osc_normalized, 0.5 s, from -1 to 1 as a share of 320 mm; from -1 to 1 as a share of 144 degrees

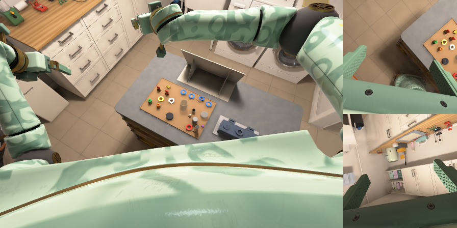R 603 -7 633, 88 21 -43, -24 97 -1, 110. L 476 363 549, 42 0 -91, 0 -100 0, 110. Base. Head -8 65. Camera 71 -8 969, 42 -6 -91, -13 -99 0

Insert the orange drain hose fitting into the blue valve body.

[-0.061, 0.053, -0.021, 0.005, -0.002, 0.016, -1.00, 0.000, 0.001, 0.000, 0.000, 0.000, 0.000, -1.00, 0.000, 0.000, 0.000, 0.000, 0.000]
